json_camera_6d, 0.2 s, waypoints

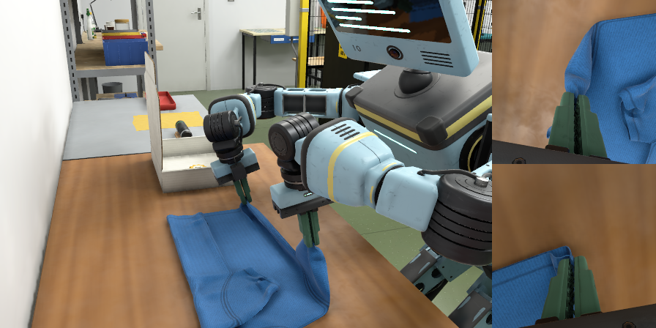R -1 89 1244, 28 87 41, 92 -37 14, 4. L 123 141 901, 19 90 39, -94 27 -19, 3. Base. Camera 561, 0 -94 -35
{"right": {"position": [-0.001, 0.089, 1.244], "rotation": [-0.272, -0.340, 0.900, 0.919, -0.368, 0.139], "gripper": 0.004}, "left": {"position": [0.123, 0.141, 0.901], "rotation": [0.275, 0.331, -0.902, -0.943, 0.274, -0.187], "gripper": 0.003}, "base": [0.000, 0.000, 0.000]}

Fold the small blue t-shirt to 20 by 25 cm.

{"right": {"position": [-0.006, 0.089, 1.243], "rotation": [-0.272, -0.341, 0.900, 0.900, -0.422, 0.112], "gripper": 0.001}, "left": {"position": [0.096, 0.143, 0.893], "rotation": [0.275, 0.330, -0.903, -0.936, 0.306, -0.173], "gripper": 0.001}, "base": [0.000, 0.000, 0.000]}
